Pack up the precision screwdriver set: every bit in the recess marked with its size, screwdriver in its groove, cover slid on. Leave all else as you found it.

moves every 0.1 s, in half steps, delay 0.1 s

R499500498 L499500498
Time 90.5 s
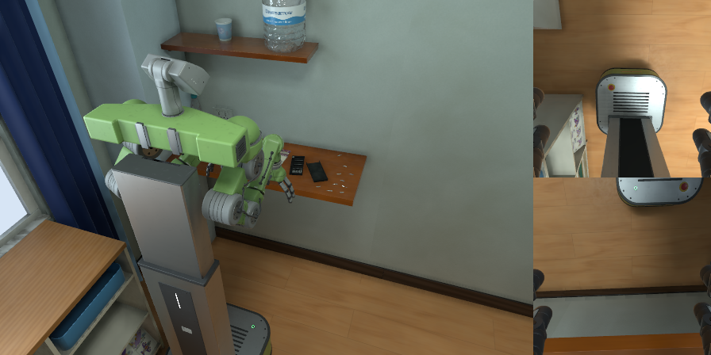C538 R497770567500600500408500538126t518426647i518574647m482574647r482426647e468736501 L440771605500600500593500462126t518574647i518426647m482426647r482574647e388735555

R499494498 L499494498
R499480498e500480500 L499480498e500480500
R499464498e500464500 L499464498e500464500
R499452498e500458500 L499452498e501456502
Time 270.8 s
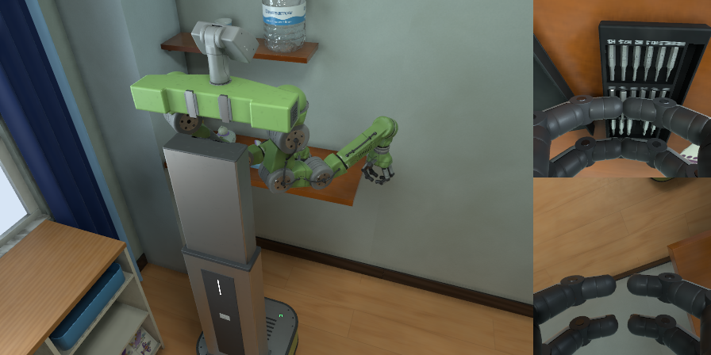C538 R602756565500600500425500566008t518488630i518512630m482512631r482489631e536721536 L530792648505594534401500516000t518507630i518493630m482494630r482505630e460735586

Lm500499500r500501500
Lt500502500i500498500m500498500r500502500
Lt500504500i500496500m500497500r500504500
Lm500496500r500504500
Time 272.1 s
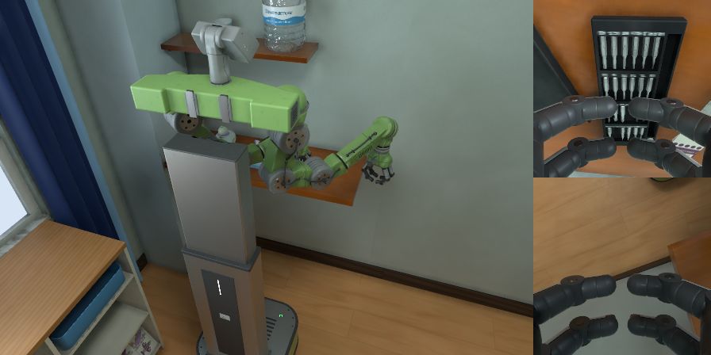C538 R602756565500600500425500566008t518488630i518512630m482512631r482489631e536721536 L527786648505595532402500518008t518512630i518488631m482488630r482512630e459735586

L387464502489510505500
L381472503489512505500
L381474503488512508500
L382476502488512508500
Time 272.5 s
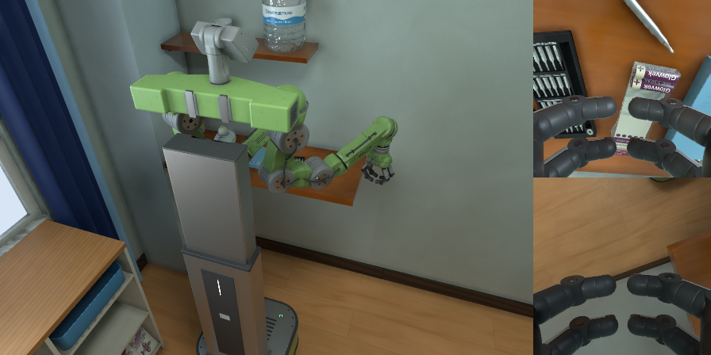C538 R602756565500600500425500566008t518488630i518512630m482512631r482489631e536721536 L503778648505597525404499526008t518512630i518488631m482488630r482512630e446740584

L382476502490510507500
L381476503490510507500
L381476503488512508500
L381476503487512506500
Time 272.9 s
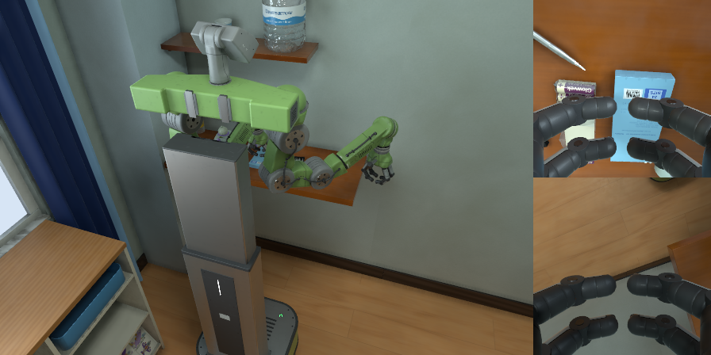C538 R602756565500600500425500566008t518488630i518512630m482512631r482489631e536721536 L478773649504598517406498535008t518512630i518488631m482488630r482512630e434741581

L384476501489510505500
L391478504490510507500
L407480510490510507500
L423484517491508504500
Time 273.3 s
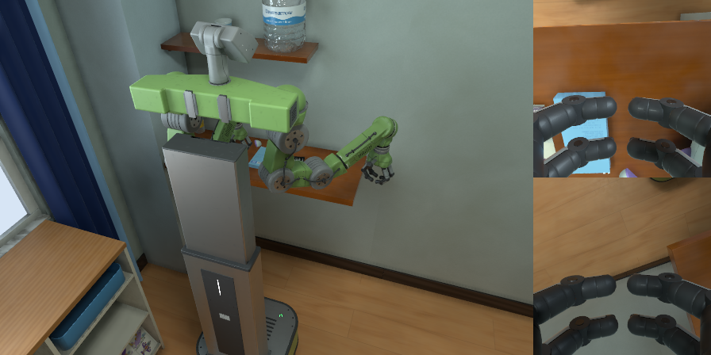C538 R602756565500600500425500566008t518488630i518512630m482512631r482489631e536721536 L454768649502600509410498543008t518512630i518488631m482488630r482512630e425738579

L432486516492508503500
L433486510495506503500
L435486502495506503500
L439486494494506502500
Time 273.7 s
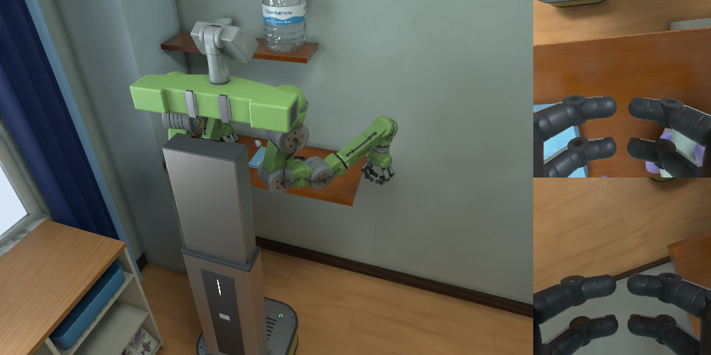C538 R602756565500600500425500566008t518488630i518512630m482512631r482489631e536721536 L439765652501600504412499548008t518512630i518488631m482488630r482512630e422732581

L446488490495506503500
L455492486497504502500
L471494488498502501500
L483496492
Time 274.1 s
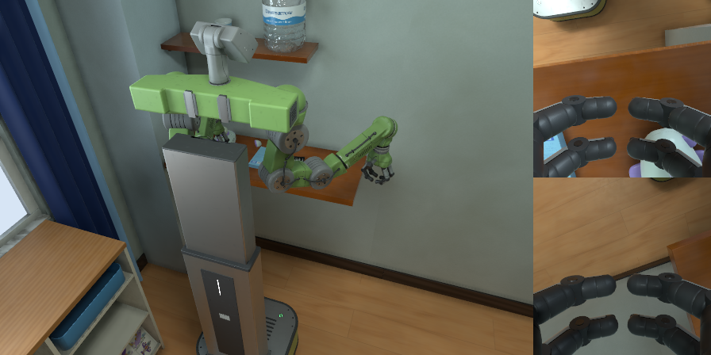C538 R602756565500600500425500566008t518488630i518512630m482512631r482489631e536721536 L428763650501600500414500551008t518512630i518488631m482488630r482512630e419728579

hold
hold
hold
hold
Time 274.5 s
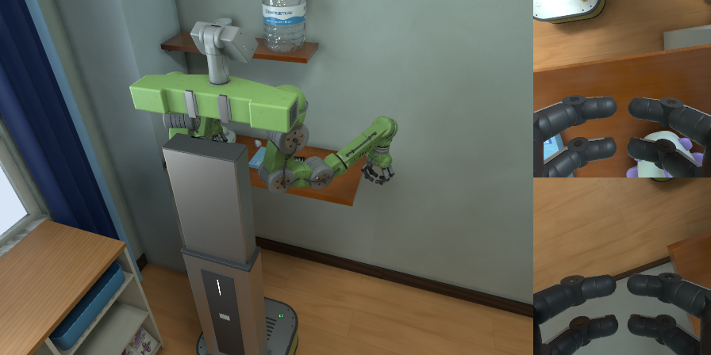C538 R602756565500600500425500566008t518488630i518512630m482512631r482489631e536721536 L427762650500600500414500552008t518512630i518488631m482488630r482512630e419727578

B500500499
B500502491
B499507475
B499511459
B499514447
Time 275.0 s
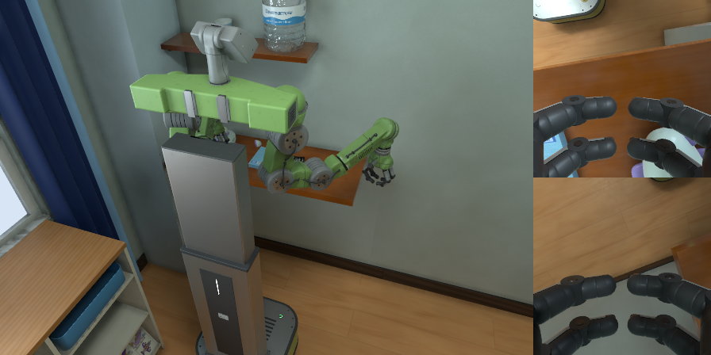C538 R603756560500600500427500569008t518488630i518512630m482512631r482489631e535721534 L431762651500600500416500554008t518512630i518488631m482488630r482512630e419727579

B498516439
B498517436
B498517438
B499514446
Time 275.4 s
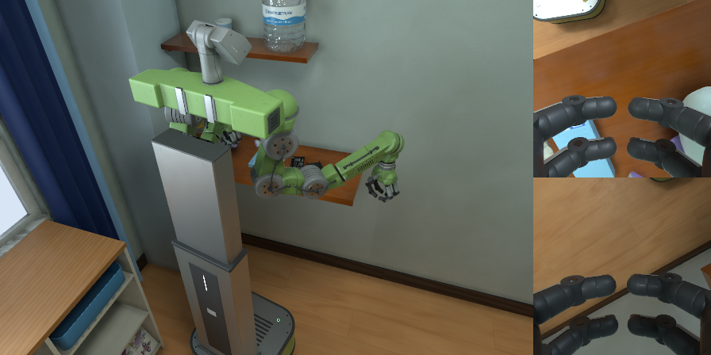C538 R600756535500600500441500580008t518488630i518512630m482512631r482489631e529721521 L447762655500600500427500569008t518512630i518488631m482488630r482512630e424727587

B499511458
B499507475
B500502491
hold
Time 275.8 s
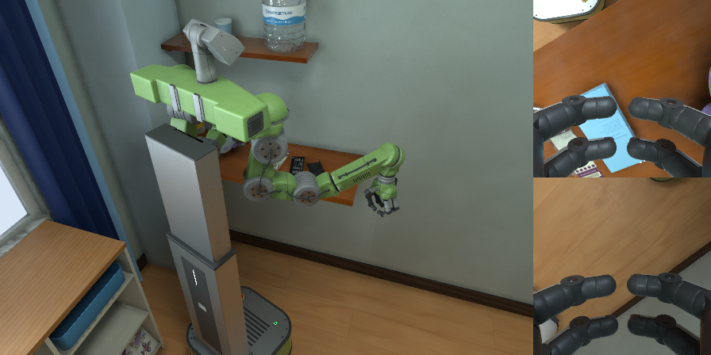C538 R595756518500600500452500587008t518488630i518512630m482512631r482489631e524721513 L459762657500600500437500577008t518512630i518488631m482488630r482512630e427727592

hold
hold
hold
hold
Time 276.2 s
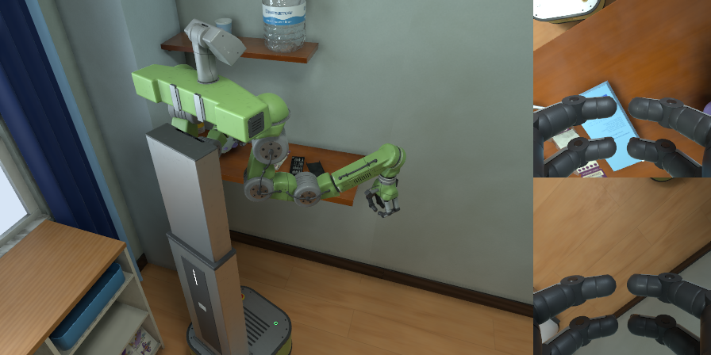C538 R596756518500600500452500588008t518488630i518512630m482512631r482489631e524721513 L460762657500600500437500577008t518512630i518488631m482488630r482512630e428727592

L499496506t500502500i500499500m500499500r500501500
L503490512t500503500i500497500m500497500r500503500
Re500502500 L509480521e510476520
L513474527
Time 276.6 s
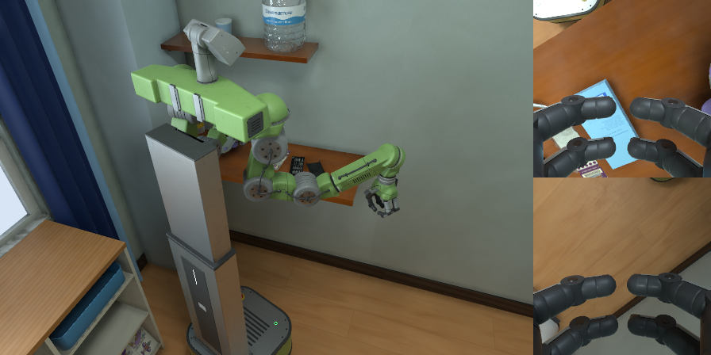C538 R595756518500600500452500588008t518488630i518512630m482512631r482489631e524721513 L460761658500600500437500577011t518513630i518487631m482487630r482513630e428726594

L513468535
L506468539
L489474543
L468490539502494499500
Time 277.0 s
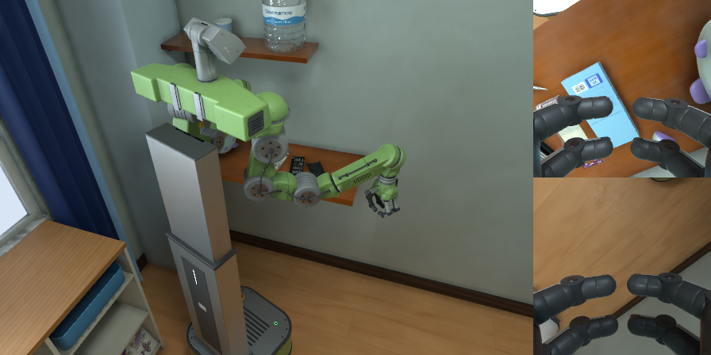C538 R596756518500600500452500588008t518488630i518512630m482512631r482489631e524721513 L463755666500600500437500578014t518515630i518485631m482485630r482515630e431719601

L451510524504478500500
L442524514507462503500
L440526525508454502500
L442520542508450502500
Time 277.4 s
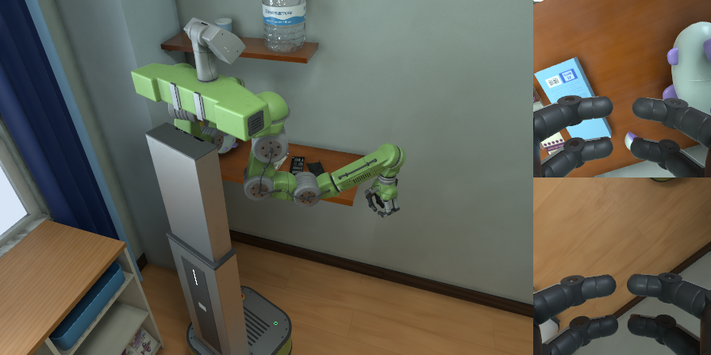C538 R596756518500600500452500588008t518488630i518512630m482512631r482489631e524721513 L454757672499600502425498567014t518515630i518485631m482485630r482515630e429722603

L439508556510444501500
L430498564512438500500
L422490567513434499500
L416484569513430499500
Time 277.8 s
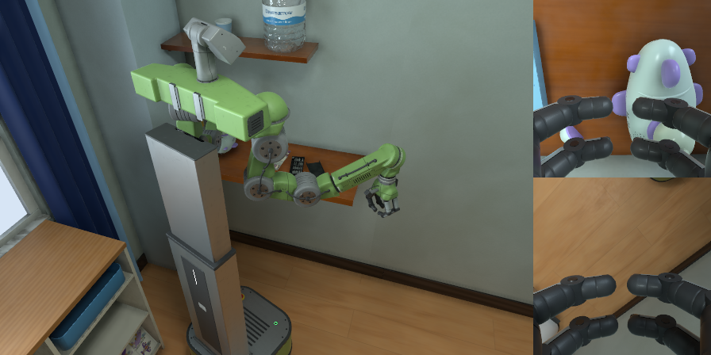C538 R596756518500600500452500588008t518488630i518512630m482512631r482489631e524721513 L442759682497600507407495535014t518515630i518485631m482485630r482515630e427727610

L414480570515428497500
L411482572517430496500
L413496575514444496500
L417516575511462495500
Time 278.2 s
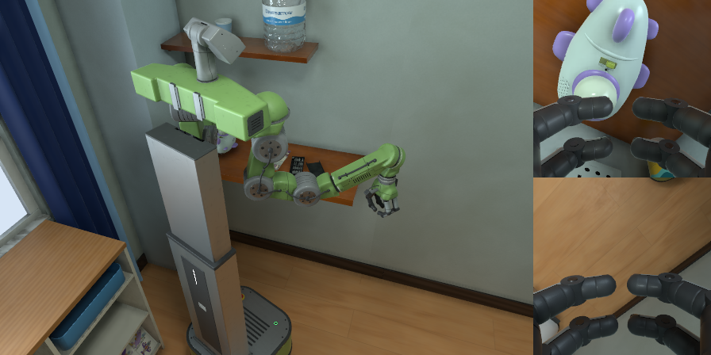C538 R595756518500600500452500588008t518488630i518512630m482512631r482489631e524721513 L421756701493599515403497475014t518515630i518485631m482485630r482515630e422728622

L427544571508480497500
L436566567
L443578563
L446582561
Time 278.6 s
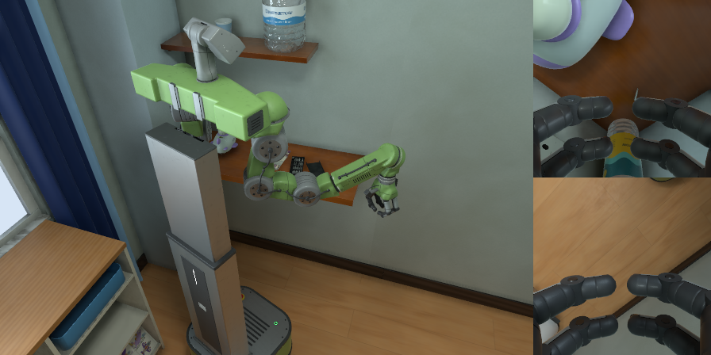C538 R595756518500600500452500588008t518488630i518512630m482512631r482489631e524721513 L405765717492598517409500458014t518515630i518485631m482485630r482515630e415726633

L450584556
L458580549
L473564529
L490540511
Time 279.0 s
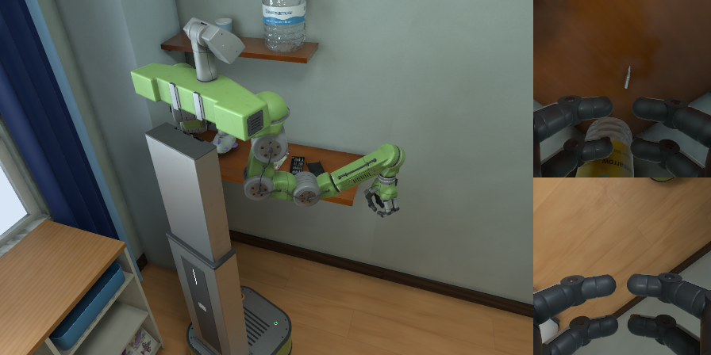C538 R595756518500600500452500588008t518488630i518512630m482512631r482489631e524721513 L393783730492598517409500458014t518515630i518485631m482485630r482515630e410719643

L500520500
hold
hold
hold
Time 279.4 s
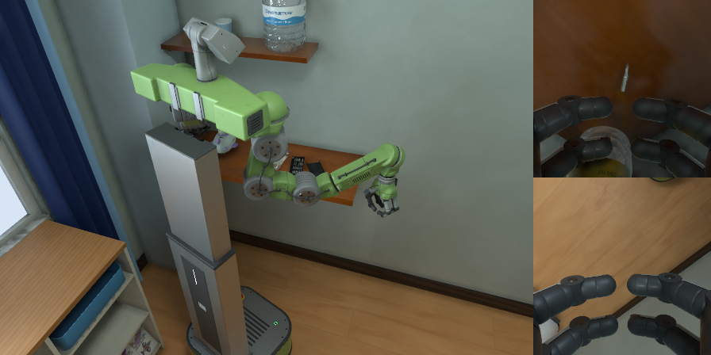C538 R595756518500600500452500588008t518488630i518512630m482512631r482489631e524721513 L392789732492598519409500458014t518515630i518485631m482485630r482515630e409717644

hold
hold
L501498497
L502498496
hold
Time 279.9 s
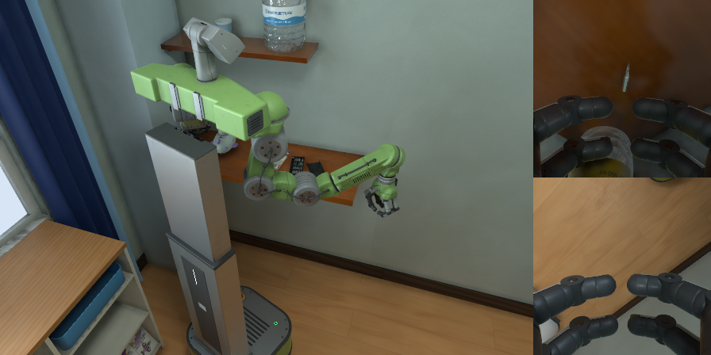C538 R595756518500600500452500588008t518488630i518512630m482512631r482489631e524721513 L392789732492598519409501458014t518515630i518485631m482485630r482515630e409717644

hold
hold
R501496497 L500500496
L500508493
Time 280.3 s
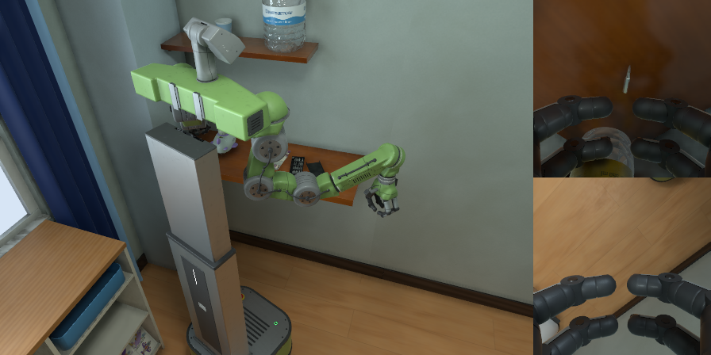C538 R595756518500600500452500588008t518488630i518512630m482512631r482489631e524721513 L393789731492598519409500458014t518515630i518485631m482485630r482515630e409717644

L500518493
R499500498 L500522493
L500518493501500502500
L498512494
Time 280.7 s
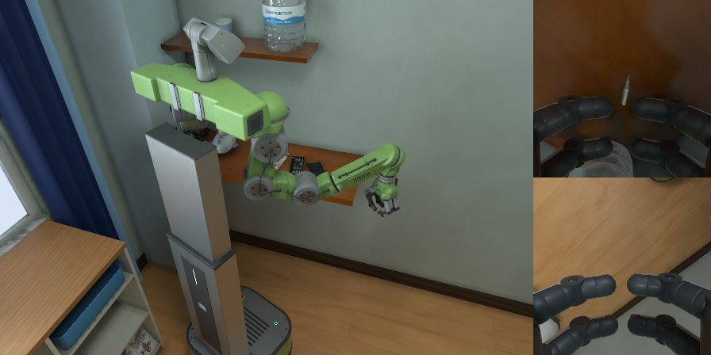C538 R595756518500600500452500588008t518488630i518512630m482512631r482489631e524721513 L393794730492598519409500458014t518515630i518485631m482485630r482515630e409718643

L499504498
L499500498
hold
hold
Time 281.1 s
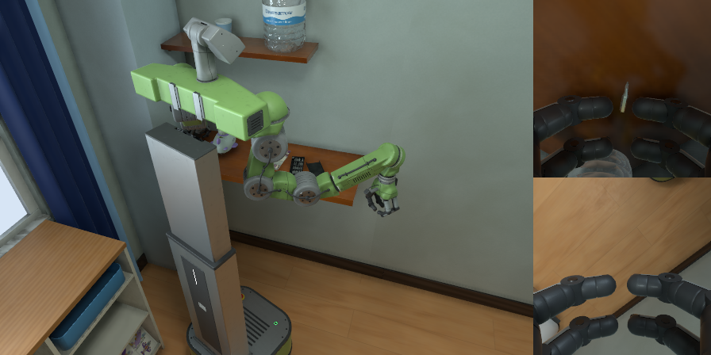C538 R595756518500600500452500588008t518488630i518512630m482512631r482489631e524721513 L392795730491598519409500458014t518515630i518485631m482485630r482515630e409718643

L501498497t500496500i500503500m500502500r500498500
Lt500494500i500505500m500504500r500495500
Li500505500m500504500
Lt500496500i500505500m500505500r500495500
Lt500497500i500505500m500505500r500495500
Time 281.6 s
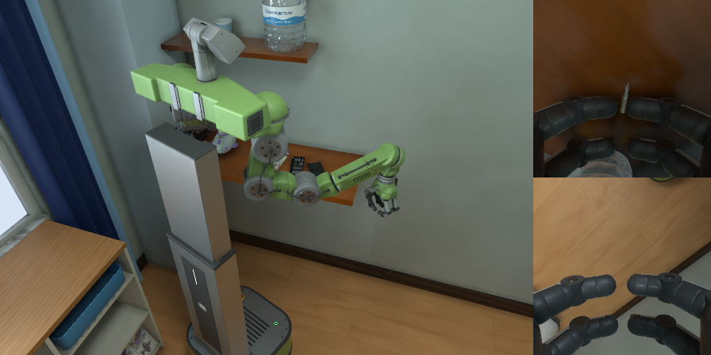C538 R595756518500600500452500588008t518488630i518512630m482512631r482489631e524721513 L393795730491598519409500458005t518510630i518489631m482488630r482511630e409718643

Lt500497500i500505500m500505500r500495500
L500496496t500497500i500504500m500505500r500495500
L501492494t500500499i500503498m500501499r500499499
L503486491t500498498i500506496m500504497r500496497
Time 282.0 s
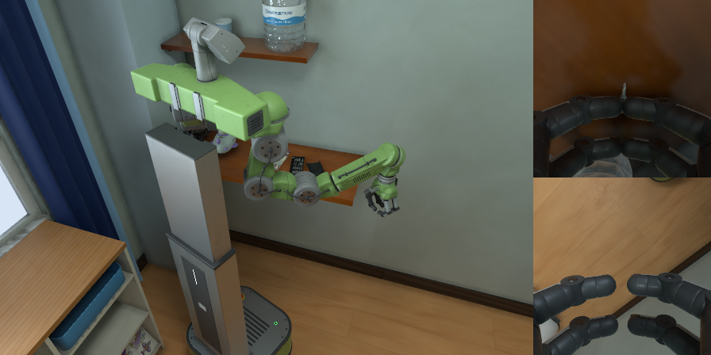C538 R595756518500600500452500588008t518488630i518512630m482512631r482489631e524721513 L393795730491598519409500458000t518507631i518492632m482493631r482507631e409718643

L508488478t500496496i500508494m500507495r500493495
L513496465
R500500496 L511500474t500494496i500509495m500507496r500493496
L507504486
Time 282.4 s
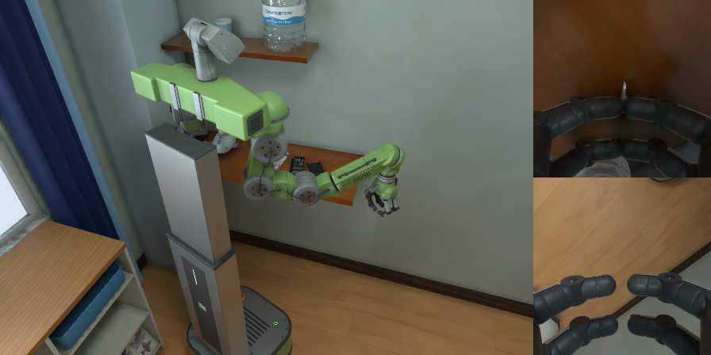C538 R595756518500600500452500588008t518488630i518512630m482512631r482489631e524721513 L394794727491598519409500458000t518508630i518493631m482494629r482506630e411725638

L503506493
L501504497t500496497i500507496m500505497r500495497
Lt500499499i500502499m500502499r500498499
Lt500501500i500499500m500499500r500501500
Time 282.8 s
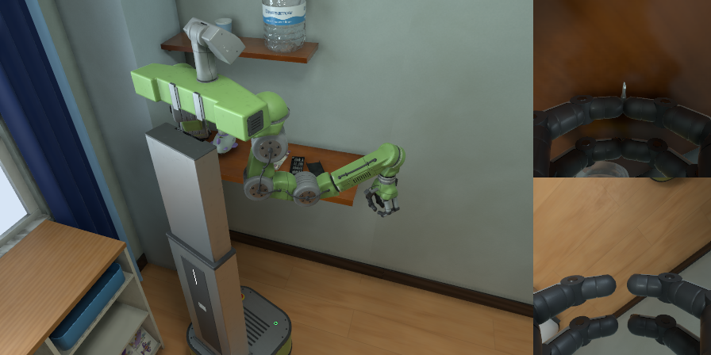C538 R595756518500600500452500588008t518488630i518512630m482512631r482489631e524721513 L395795725491598519409500458000t518508630i518493631m482494629r482506630e411726636

Lt500502500i500498500
Lt500504500i500495500m500496500r500505500
Lt500506500i500492500m500493500r500507500
Lt500505500i500494500m500493501r500507501
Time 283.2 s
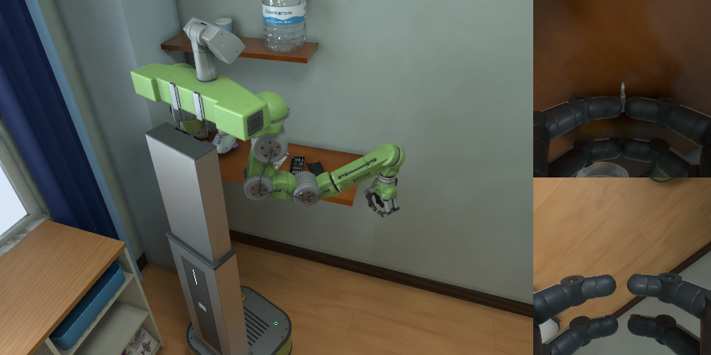C538 R595756518500600500452500588008t518488630i518512630m482512631r482489631e524721513 L395795725491598519409500458001t518509630i518492631m482493630r482507630e411726636

hold
hold
hold
L499496498
L499486498
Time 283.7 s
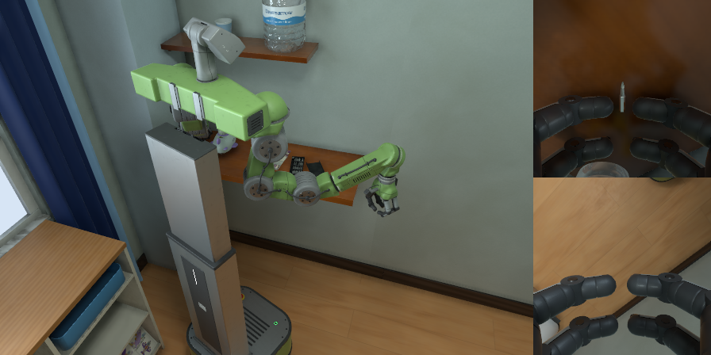C538 R595756518500600500452500588008t518488630i518512630m482512631r482489631e524721513 L395795725491598519409500458014t518515630i518485631m482485631r482515631e411726636

L500474496
L500470496
L501472497
L499482498
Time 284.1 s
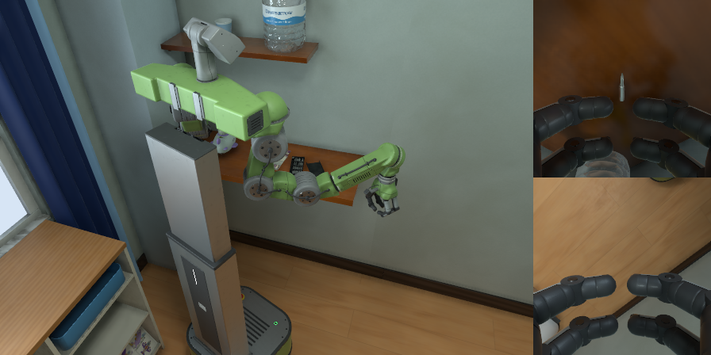C538 R595756518500600500452500588008t518488630i518512630m482512631r482489631e524721513 L395791724491598519409500458014t518515630i518485631m482485631r482515631e411726636

L499492498
L499498498
hold
hold
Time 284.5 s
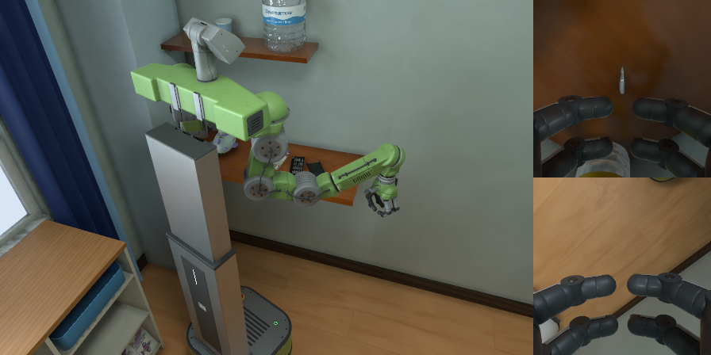C538 R595756518500600500452500588008t518488630i518512630m482512631r482489631e524721513 L395788725491598519409500458014t518515630i518485631m482485631r482515631e411726636

hold
L500498496
L500500496
hold
hold
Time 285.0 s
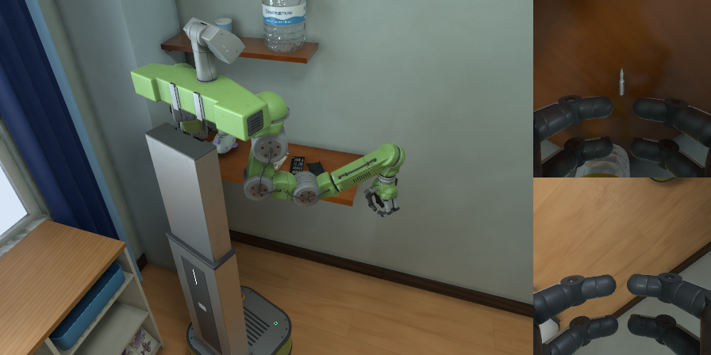C538 R595756518500600500452500588008t518488630i518512630m482512631r482489631e524721513 L395789724491598519409500458014t518515630i518485631m482485631r482515631e411726636

hold
L501488497498510501500
L501480497495524503500
L501482494493550507500
L503486493490574511500
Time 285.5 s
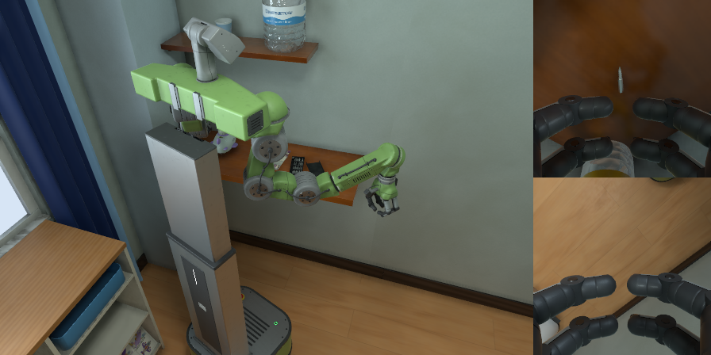C538 R595756518500600500452500588008t518488630i518512630m482512631r482489631e524721513 L395787724492598518406498466014t518515630i518485631m482485631r482515631e411726636

L503492491489584512500
L503494491486588511500
L505496490488588510500
L505496490489588509500
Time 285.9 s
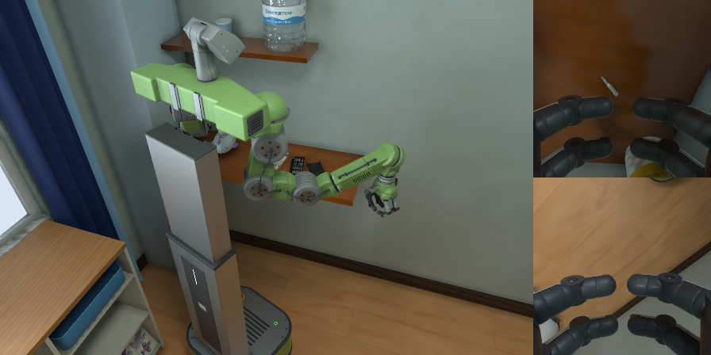C538 R595756518500600500452500588008t518488630i518512630m482512631r482489631e524721513 L396785723493599514404490527014t518515630i518485631m482485631r482515631e411724637

L505498490488588508500
L507500488490588507500
L507500488492588505500
L505502490492590505500
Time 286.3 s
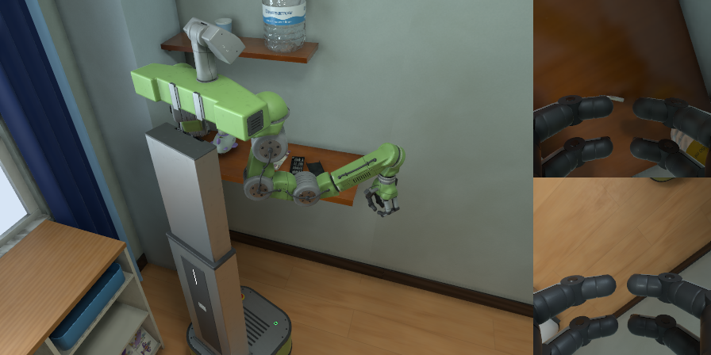C538 R595756518500600500452500588008t518488630i518512630m482512631r482489631e524721513 L397785721495599510443489582014t518515630i518485631m482485631r482515631e411722638

L505502490491590504500
L505502490492588503500
L505502490492588503500
L505502490493588500500
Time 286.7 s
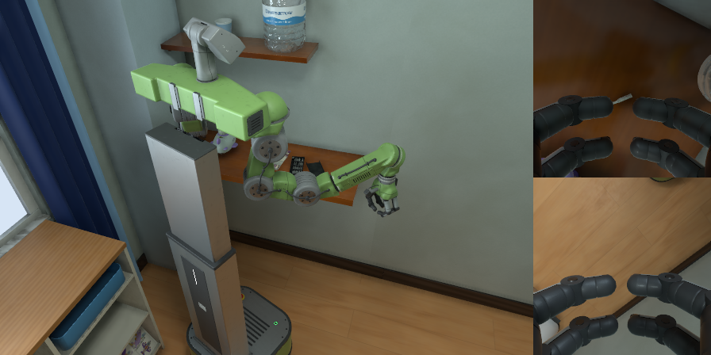C538 R595756518500600500452500588008t518488630i518512630m482512631r482489631e524721513 L399786719497600505508495600014t518515630i518485631m482485631r482515631e411721639

L503502491493586500500
L503504491494580499500
L503504491497556499500
L502506492497532499500
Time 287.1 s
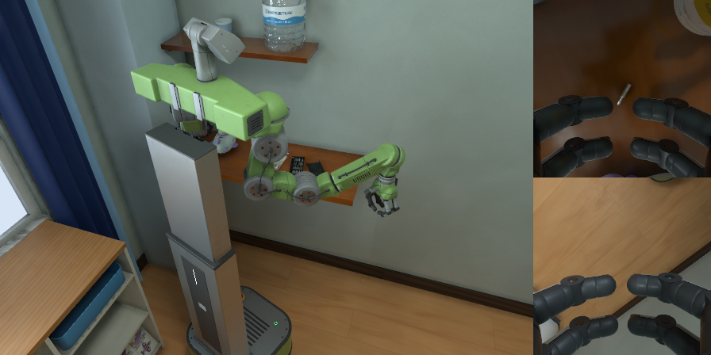C538 R595756518500600500452500588008t518488630i518512630m482512631r482489631e524721513 L400787717500600501567500574014t518515630i518485631m482485631r482515631e411718640

hold
L501500497
L501498497502500499500
hold
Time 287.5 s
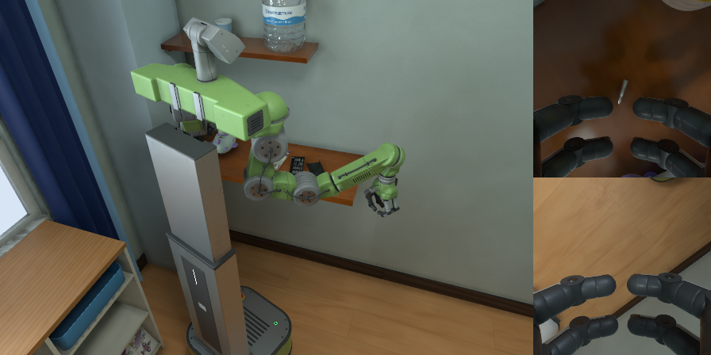C538 R595756518500600500452500588008t518488630i518512630m482512631r482489631e524721513 L400788716500600499577501564014t518515630i518485631m482485631r482515631e411718641

hold
L501506497
L499516498
L499528498
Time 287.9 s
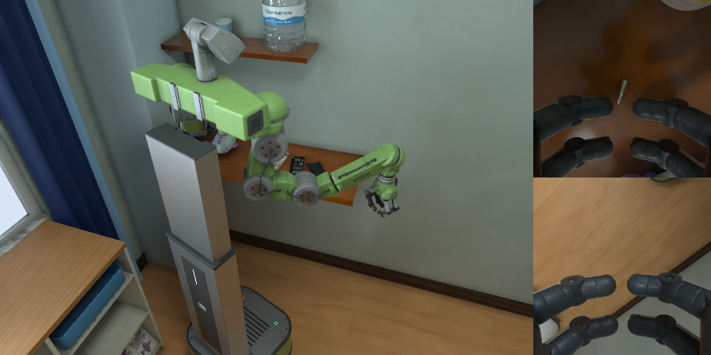C538 R595756518500600500452500588008t518488630i518512630m482512631r482489631e524721513 L400789716500600500577500564014t518515630i518485631m482485631r482515631e411718640

L498536497
L498530497
L499516498
L501506497
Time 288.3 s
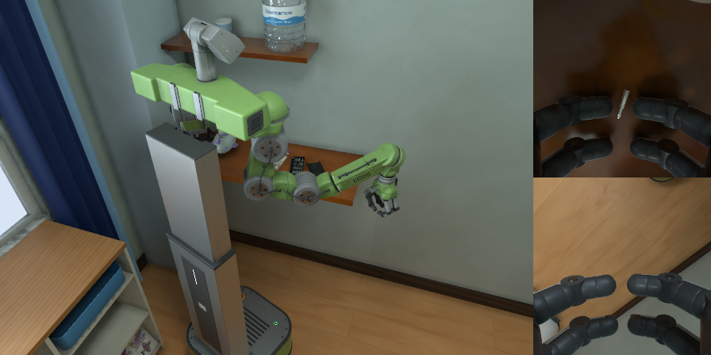C538 R595756518500600500452500588008t518488630i518512630m482512631r482489631e524721513 L400796716500600500577500564014t518515630i518485631m482485631r482515631e410718641

hold
hold
Lt500497500i500503500m500503500r500497500
Lt500494500i500505500m500505500r500495500
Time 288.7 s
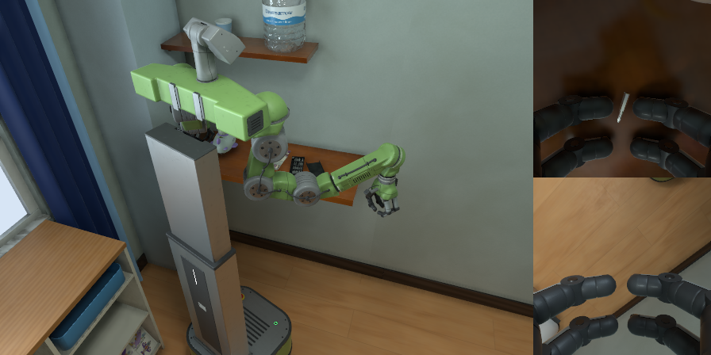C538 R595756518500600500452500588008t518488630i518512630m482512631r482489631e524721513 L400797717500600500577500564013t518515630i518485631m482485630r482515631e410718642

hold
Lt500496500i500505500m500505500r500495500
Lt500497500i500505500m500505500r500495500
Lt500497500i500505500m500505500r500495500
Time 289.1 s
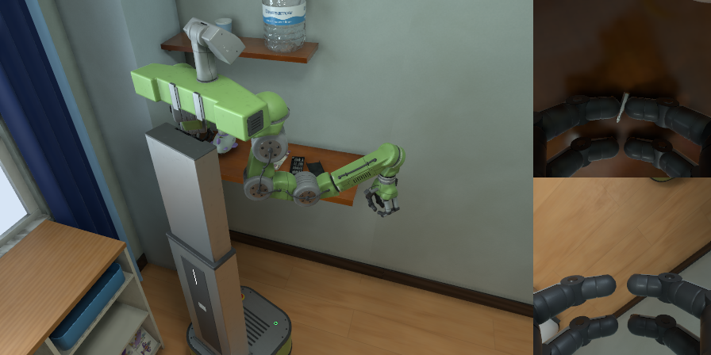C538 R595756518500600500452500588008t518488630i518512630m482512631r482489631e524721513 L400797717500600500577500564001t518509630i518491630m482491630r482509630e410719641

Lt500497500i500504500m500504500r500496500
Lt500500499i500502499m500502499r500498499
Lt500498498i500505497m500504497r500496497
Lt500496497i500508495m500507495r500493495
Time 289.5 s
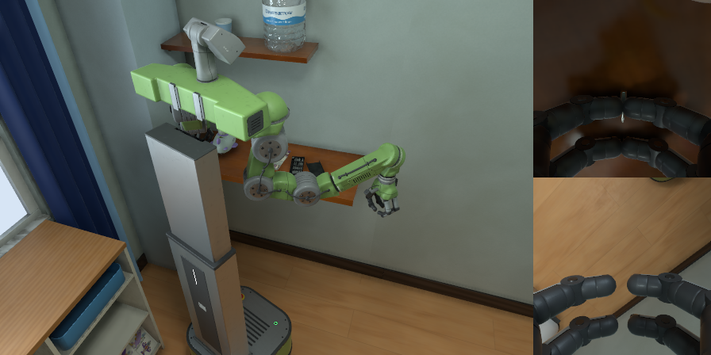C538 R595756518500600500452500588008t518488630i518512630m482512631r482489631e524721513 L400796717500600500577500564000t518508630i518493631m482494631r482507631e410719641

Lt500496497i500507495
Lt500495497i500508496m500507496r500492496
hold
hold
L501478497500494500500
